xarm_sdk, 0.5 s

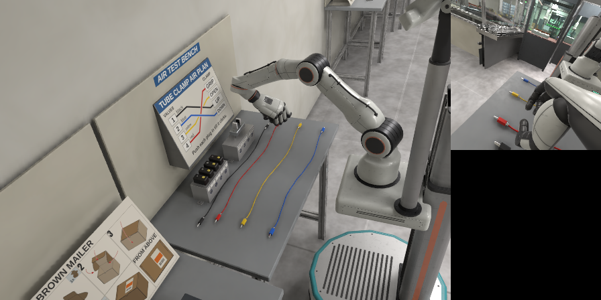R 564 -294 63, -1 -28 -96, -100 -2 2, 13, tips 25 42 154, 25 91 156, 9 62 106, -14 57 94, -30 55 85. Base. Camera 26 1228 1122, 39 -70 -60, -91 -40 -13
arm.set_servo_cartesian([563.6, -293.9, 62.6, 179.0, -16.2, -88.8])
arm.set_gripper_position(82)
arm.move_thumb(24.6, 42.0, 154.3)
arm.move_index(24.9, 91.1, 156.1)
arm.move_middle(8.8, 61.8, 105.5)
arm.move_ring(-14.5, 57.2, 94.0)
arm.move_little(-30.3, 55.5, 85.0)
base.move(0.0, 0.0, 0.0)

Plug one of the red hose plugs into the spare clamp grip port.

arm.set_servo_cartesian([582.3, -330.0, 18.9, 178.0, -12.9, -102.5])
arm.set_gripper_position(83)
arm.move_thumb(24.9, 42.0, 154.3)
arm.move_index(24.8, 91.3, 156.1)
arm.move_middle(8.7, 62.1, 105.9)
arm.move_ring(-14.6, 57.3, 93.9)
arm.move_little(-30.3, 55.4, 84.9)
base.move(0.2, -0.2, 0.0)
